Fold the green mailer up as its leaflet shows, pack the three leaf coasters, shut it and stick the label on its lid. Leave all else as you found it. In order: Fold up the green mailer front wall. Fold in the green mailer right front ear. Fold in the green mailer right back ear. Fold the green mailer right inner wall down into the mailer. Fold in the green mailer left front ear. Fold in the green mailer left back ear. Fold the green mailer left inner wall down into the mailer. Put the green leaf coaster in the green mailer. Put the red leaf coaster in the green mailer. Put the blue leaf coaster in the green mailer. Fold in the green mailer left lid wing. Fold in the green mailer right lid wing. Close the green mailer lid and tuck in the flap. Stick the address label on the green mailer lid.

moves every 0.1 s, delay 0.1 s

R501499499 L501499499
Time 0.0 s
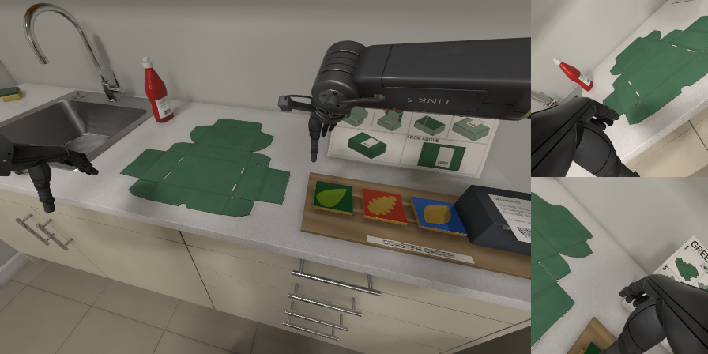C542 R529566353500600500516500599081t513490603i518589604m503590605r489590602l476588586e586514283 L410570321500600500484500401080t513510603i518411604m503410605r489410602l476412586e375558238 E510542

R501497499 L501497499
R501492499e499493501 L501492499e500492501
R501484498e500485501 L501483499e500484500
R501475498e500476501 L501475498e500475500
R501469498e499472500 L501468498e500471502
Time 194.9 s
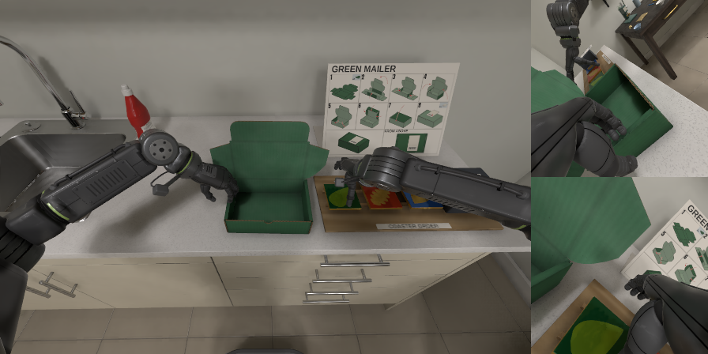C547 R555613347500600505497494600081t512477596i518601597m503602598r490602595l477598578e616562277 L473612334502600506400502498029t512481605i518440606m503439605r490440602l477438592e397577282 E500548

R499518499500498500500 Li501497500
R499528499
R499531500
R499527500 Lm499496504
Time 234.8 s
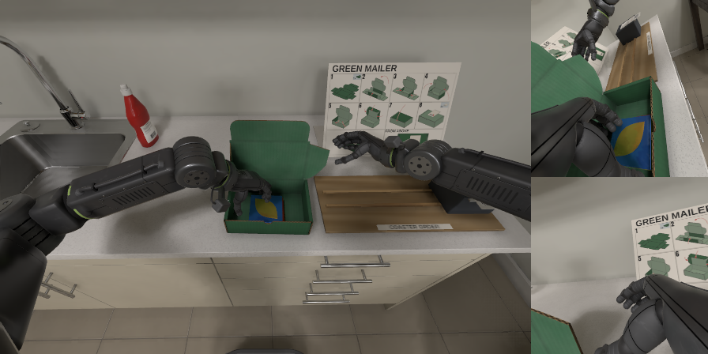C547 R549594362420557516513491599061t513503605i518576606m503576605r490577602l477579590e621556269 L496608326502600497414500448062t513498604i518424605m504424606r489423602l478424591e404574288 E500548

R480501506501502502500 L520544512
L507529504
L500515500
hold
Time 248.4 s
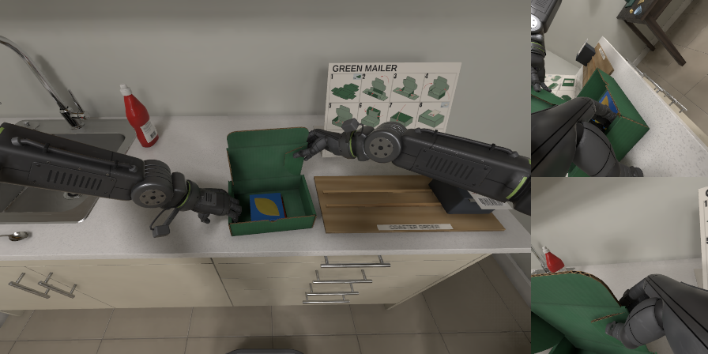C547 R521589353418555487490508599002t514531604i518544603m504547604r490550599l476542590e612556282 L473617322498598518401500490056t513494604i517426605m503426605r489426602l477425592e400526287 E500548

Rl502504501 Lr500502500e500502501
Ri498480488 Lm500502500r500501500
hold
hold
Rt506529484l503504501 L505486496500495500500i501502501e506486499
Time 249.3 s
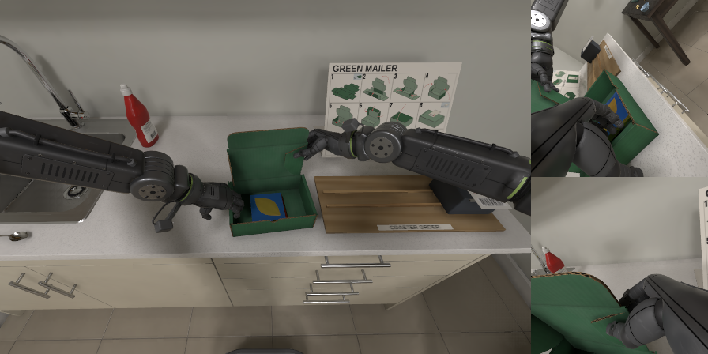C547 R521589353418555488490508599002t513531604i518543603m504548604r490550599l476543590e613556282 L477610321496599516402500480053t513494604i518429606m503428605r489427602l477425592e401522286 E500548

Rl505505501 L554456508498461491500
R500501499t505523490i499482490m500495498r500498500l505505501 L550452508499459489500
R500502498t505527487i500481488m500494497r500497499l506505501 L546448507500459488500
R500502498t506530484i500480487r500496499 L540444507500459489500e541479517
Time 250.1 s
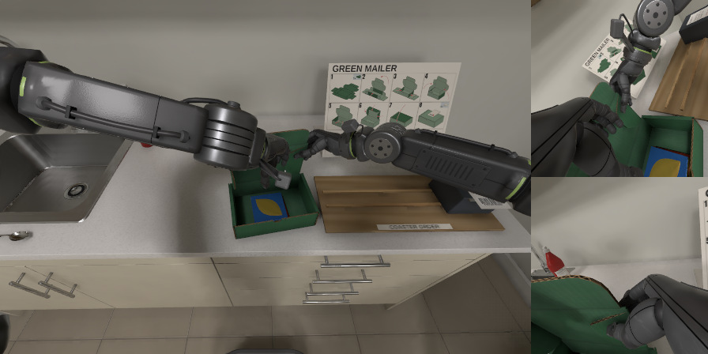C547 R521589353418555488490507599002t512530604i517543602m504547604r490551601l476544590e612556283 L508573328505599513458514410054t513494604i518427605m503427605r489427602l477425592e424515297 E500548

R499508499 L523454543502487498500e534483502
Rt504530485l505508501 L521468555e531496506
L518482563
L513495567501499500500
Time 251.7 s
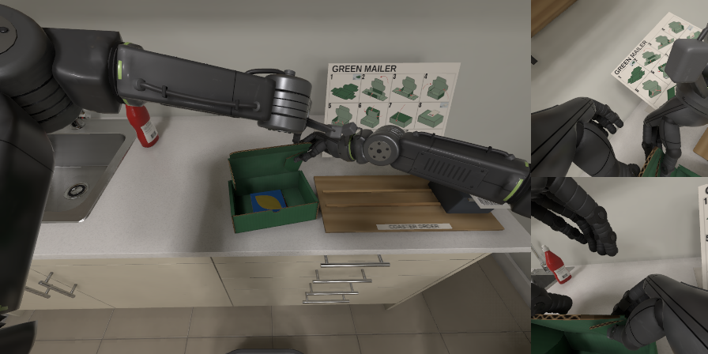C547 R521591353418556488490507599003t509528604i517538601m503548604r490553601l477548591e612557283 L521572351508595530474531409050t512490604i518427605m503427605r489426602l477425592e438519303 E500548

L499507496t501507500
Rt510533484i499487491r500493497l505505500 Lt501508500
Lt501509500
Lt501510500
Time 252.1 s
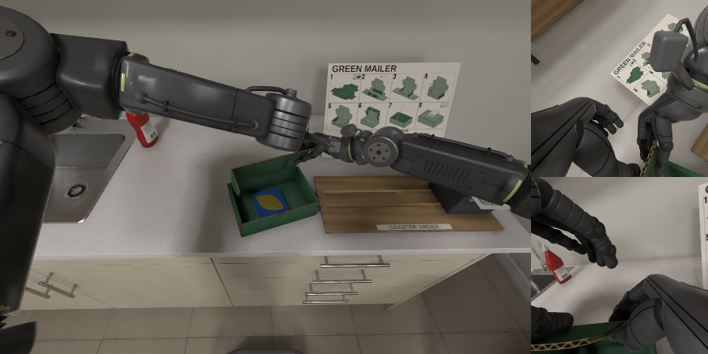C547 R521592353418555488490507599002t506528604i517537600m503548605r491555601l477551591e612557282 L521574349509594532474533409050t512490604i518427605m503427605r489426602l477425592e438520303 E500548

Rt512533484i499488492r500494498 Lt501511500
R498498500t506518494i499494496m500497498r500497499l501502500 L499499500
R499496499t499500500i499500500m500499500r500499500l500499500 L499497502t502512499
R500495499t500499500i500501500m500501500r500501500l500501500 L498493506
R501494500t501499499i500502500m500502500r500502500l500502500 L494489512t502511499
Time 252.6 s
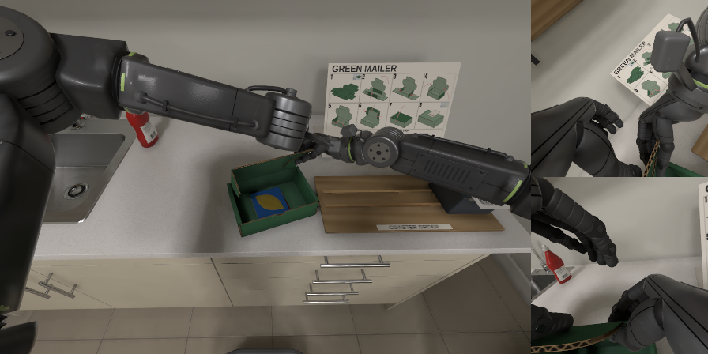C547 R521591353418555487490507599004t505526604i517537600m503548605r491555601l477551591e612557282 L521574350509594532474533409054t513494605i518427605m503427605r489426602l477425592e438520302 E500548

R502494501t501500499i500503500m500503500r500503500l501504501 L490485519t501508499
R503495501t501499500i500504501m500504500r500503500l501504501 L487483524t500505499
R506497502t504493500i501514504m500509501r500509501l500509501 L486482521500500497500t500502500
R510499504t507488500i500524505m500514501r499513501l500516500 L487481513501500493500t499499500
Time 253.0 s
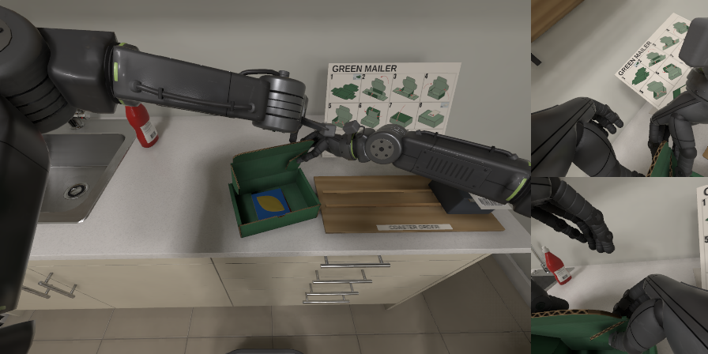C547 R522590353418555487490507599010t505523604i517541600m503551604r491558601l478554592e613556282 L519570355508595531474533409061t514501604i518427605m503427605r489426602l477425592e436519302 E500548

R516500506t509482500i500530503m500515501r499515501l499517500 L488480505500499490500t499494501e483499495
R523500509t508478498i499529500m500516500r499517500l500517498 L490482500497496489500t499493500e486498495
R529500510t504485499i500515500m500513500r499513500l500514496 L491484497495493489500e489498496
R533500512t499496500i500504500l500507497 L492486494494492488500t500497500e490499497
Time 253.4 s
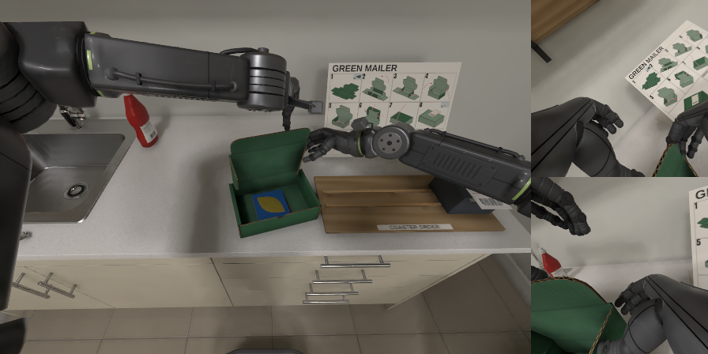C547 R529589356418555487490508599059t515502604i518576605m503571606r490578603l477577591e614558279 L515563359518594530480534408056t513496604i518427605m503427605r489426602l477425592e430518300 E500548

R527504514500495497500t498502501r500501500l500502499 L493488491495492487500
R512509515501485492500t498503501r500497500l500499501 L494491488498492487500
R498514515502476487500r500496500l500497501 L494495485500492486500
R490516515502471484500r500496500 L495497483502492486500
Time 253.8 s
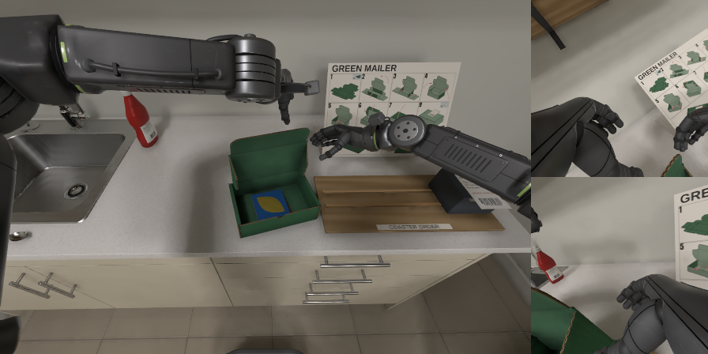C547 R537592361422559480481508598063t513501604i518577605m503576606r489581602l477581590e610562283 L513559356529591528494531405055t513495604i518427605m503427605r489426602l477425592e425519299 E500548

R489517514502470484500t500501500 L495500481503494486500
R489517512502469483500 L496502479505497486500
R490518511502469483500 L495506478506501486500
R489519510503469483500 L494508479506505486500
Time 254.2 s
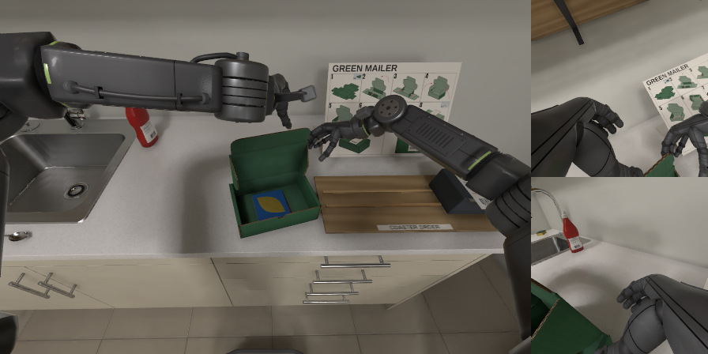C547 R535598365446573457449513585062t513502604i518577605m503576606r489578602l478575592e595562296 L513559350542584534505535407055t513495604i518427605m503427605r489426602l477425592e420523298 E500548

R484522504502473485500 L494510480506508487500e475524496
R475526495502480489500 L494511481507509488500e476525495
R474525489501488492500 L495509483506507490500
R483516490501494496500
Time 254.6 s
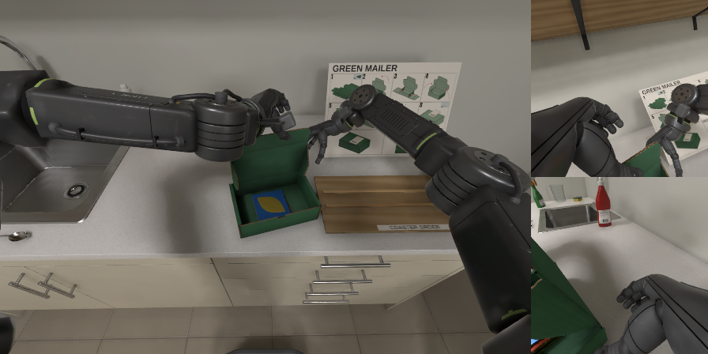C547 R531605367470579447430520569062t513502604i518577605m503576606r489578602l478575592e581562303 L512561344555575536504541409055t513495604i518427605m503427605r489426602l477425592e414529297 E500548

L500502494
hold
hold
hold
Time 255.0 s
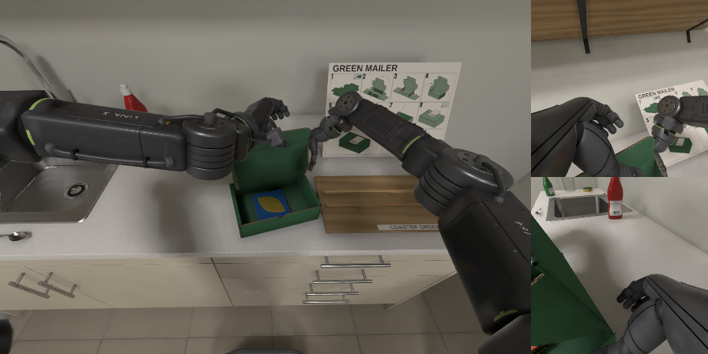C547 R527610365476581446427522565062t513502604i518577605m503576606r489578603l478575592e578563304 L511563342560571537503544410055t513495604i518427605m503427605r489426602l477425592e411533297 E500548

hold
L499499499
hold
R501499497
hold
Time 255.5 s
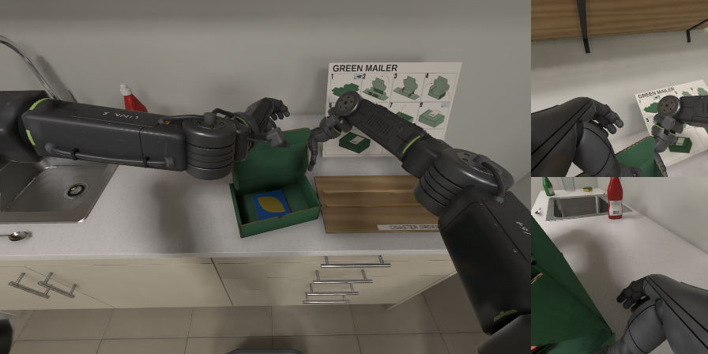C547 R527610365476581446427522565062t513502604i518577605m503576606r489578602l478575592e578563304 L511563342560571537503544410055t513495604i518427605m503427605r489426602l477425592e411533296 E500548

hold
hold
R498501488500503500500e515499494 Lt500497500i499503500m500503500r500503500l500502500
R496504478501506500500e530500488 Lt500495500i499502500m500501500r500506500l500506500
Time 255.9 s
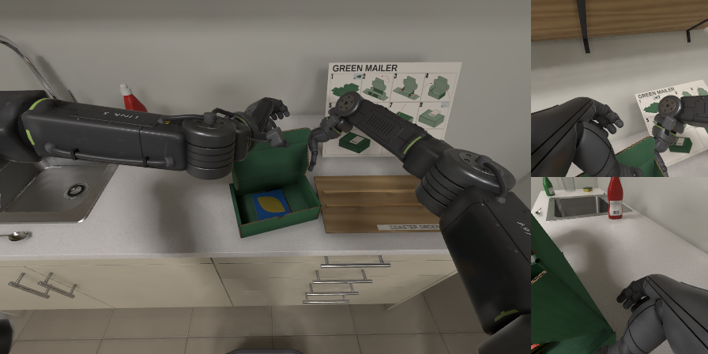C547 R527610364476581446427522565062t513502604i518577605m503576606r489578602l478575592e579563304 L511563342560571537503544410055t513495604i518427605m503427605r489426602l477425592e411533296 E500548

R496508474 L500499498t501482499i499509500m500504500r500505500
R497511479 L500499498500501500500t500497500i500503500
R499512487 L501499497t500487498i500508499m500505499
R499510493499501500500 L500499497500501499500t499506500i501499500m500501500
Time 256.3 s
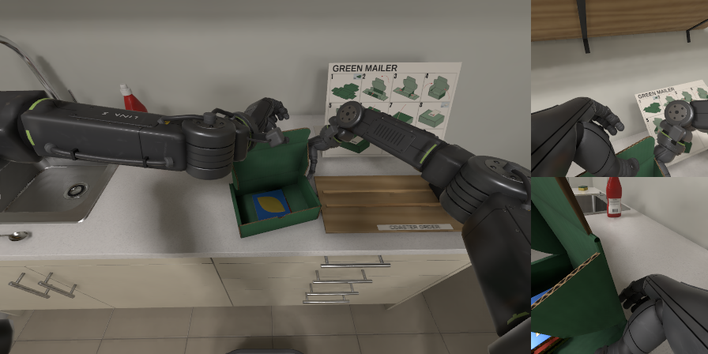C547 R526612358473581448431521569062t513502604i518577605m503576606r489578602l478575592e588564300 L511563342560571537503544410038t513483604i517434605m503431605r489432602l477431592e410533297 E500548

R500507495499503500500 L501500495
R501505492499505500500 L502500494499501499500
R503503489500508500500t498503500 L502501494
R504502486501510501500 L502501495499501499500
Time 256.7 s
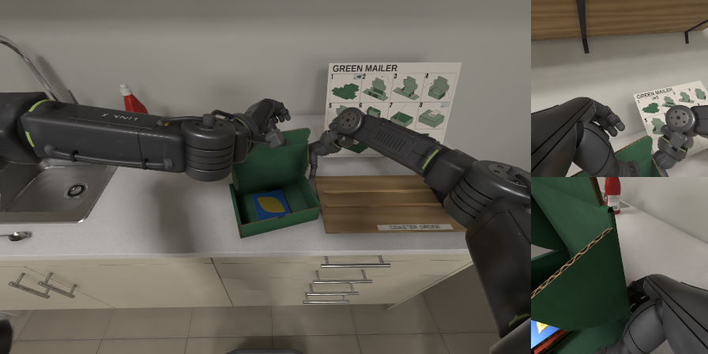C547 R526614356472581448433522570065t514499604i518577605m503576606r489578602l478575592e590565298 L512563341561571536502543410043t512488604i518433605m503432605r489432602l477431592e411533296 E500548

R505501485501512501500t496504501 L502503497
R505501484501513501500t496504501 L501504499
R504502485500513500500 L500505500
R503502486500511500500t495504500 L500505501
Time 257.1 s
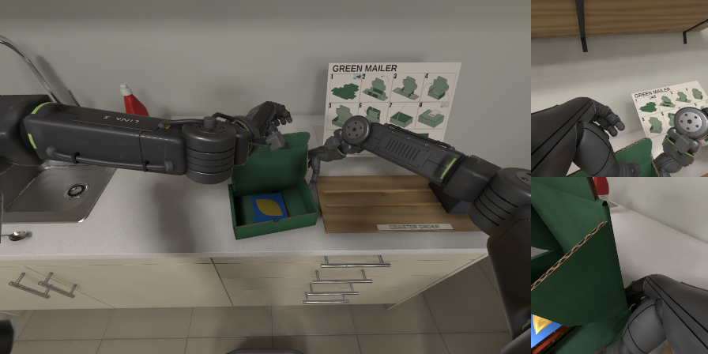C547 R527614352465581453444522580064t515501605i518577605m503576606r489578602l478575592e600564293 L512564340562570535502543410044t512489604i518433605m503432605r489432602l477431592e411534297 E500548

R502501489500508500500t495504500 L499505501
R501499492500505500500t499501500 L499504500
R500499495500503500500t502499500 L499503499
R500499497t502498500
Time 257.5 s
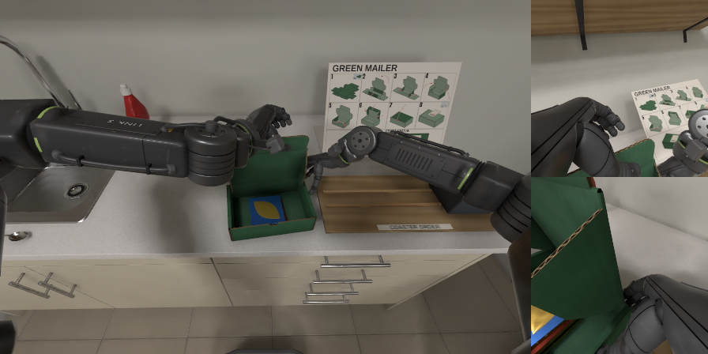C547 R528615349461581457452522585060t510504605i518577605m503576606r489578602l477575592e603563290 L512566340562570534502542409044t512489604i518433605m503432605r489432602l477431592e411536297 E500548

Rt502498500i500499501
Rt502499500
Ri500499500
Ri500501500r500499500l499501500
R499496499500499500500t501506500i500498500m500498499r500495500l500498500 L497501498500497500500t500495500i500505500m500505500r500505500l500505500
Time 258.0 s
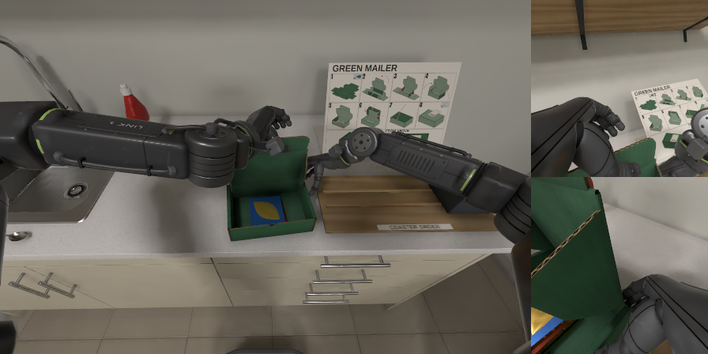C547 R528615348460581457452522585062t512502605i518577606m503576606r489578602l477576591e604563290 L512566340562570534502542409044t512489604i518433605m503432605r489432602l477431592e411536297 E500548

R499492499500497500500t501511500i500495500m500497499r500499500l500502499 L494505495500490500500
R496489500501494500500t501512500i500494500m500497500l500503499 L492509495500488500500t500495500i500505500m500505500r500505500l500505500e509503505
R491490501501493500500t501508500i500495500m500497500r500496500l500497500 L494512497500490500500t500496500i500505500m500505500r500505500l500505500
R488493501500492500500i500495500m500495500r500491500l500491501 L497512500t500496500i500505500m500505500r500505500l500505500
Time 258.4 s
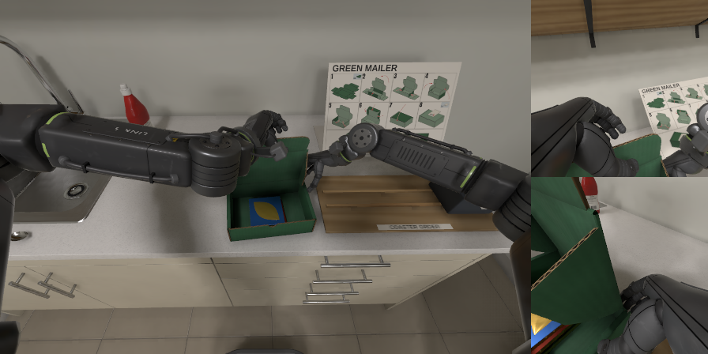C547 R527612349462581455448521583047t513513605i517573606m503573605r489575603l477576591e602562291 L510568340558570541512542410032t512484604i518439605m503438605r489438602l477437592e413537299 E500548

R488497499500493500500t499489500i500504500m500503500r500502500l500501500e487498511 L498509501t500496500i500505500m500505500r500505500l500505500
R490502498500494500500i500506500l500505499 L499506501t500496500i500506500m500505500r500505500l499505500
R494505497m500505500l500505499 Lt500496500i500506500m500505500r500505500l499505500
R498507497i500502499l500502499 Lt500496500i500506500m500505500r500505500l500505500
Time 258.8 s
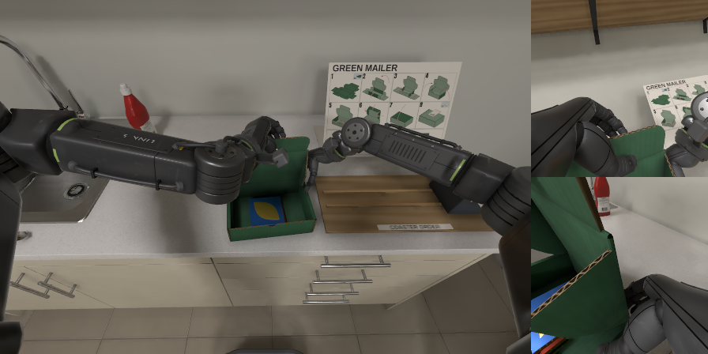C547 R524612349466581453442522579059t512505605i518576606m503575605r489576603l477576591e600562293 L510571340557570542513542410023t513480604i518445606m503444605r489443602l477443592e413538299 E500548

R500507498i500499500l500501500 L500500498t500496500i500506500m500505500r500505500l500505500
R500507498i500499500l500500501 Lt500496500i500506500m500505500r500505500l500505500
Rl500500501 Lt500496500i500506500m500505500r500505500l500505500
Rl500501500 Lt500496500i500507500m500505500r500505500l500505500
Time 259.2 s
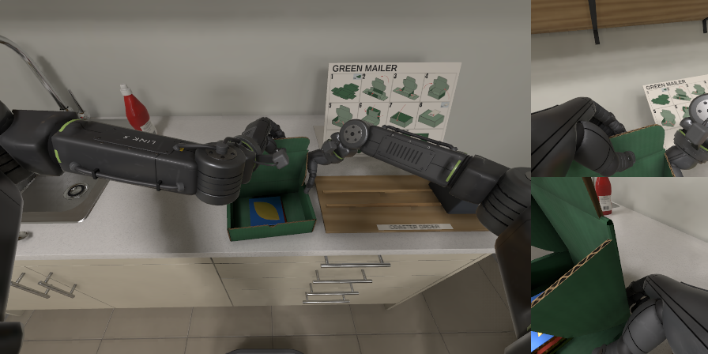C547 R524614349466581452442522578063t516501605i518576605m503576605r489577603l477577591e599563294 L510571340557570542513542410010t513475604i518453606m503451605r489450602l477450592e413539299 E500548

Rt495502500 Lt500496500m500505500r500505500l500505500
Rt494503500 Lt500495500m500505500r500505500l500505500
Rt493503500 Lt500495500m500505500r500505500
Rt492504500 Lt500497500m500503500r500503500
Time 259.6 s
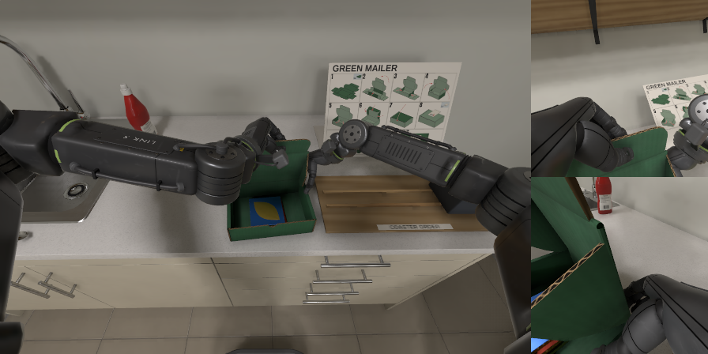C547 R524614349466581452442522578064t517500604i517576605m503576605r489577603l477578591e599563294 L510571340557570542513542410002t513471605i518457606m503456605r489456602l477455592e413539299 E500548

Lt501488495i499509496m500502498r500506500l500505500
Rt491504499 Lt503475488i498516493m500506496
Rt491505499 Lt505466480i497521489m501508494r501506497
Lt505468481r502508496l502502499
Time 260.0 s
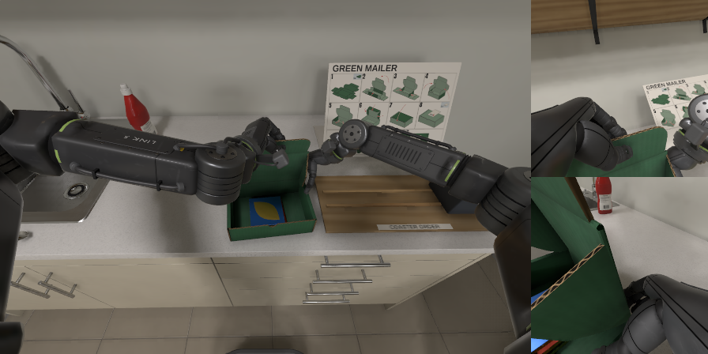C547 R524614349466581452442523578064t516500604i517576605m503576605r489577603l477578591e598563294 L510571341557571542513542410000t513468604i517458605m503458604r489459603l476459592e413539299 E500548

Rt490506500 Lt505467481i498521489m501508496l502503499
Lr502507497
Rt489506500 Ll501502499
Rt489507500 L500500498502500500500t504467481
L500501494508501501500
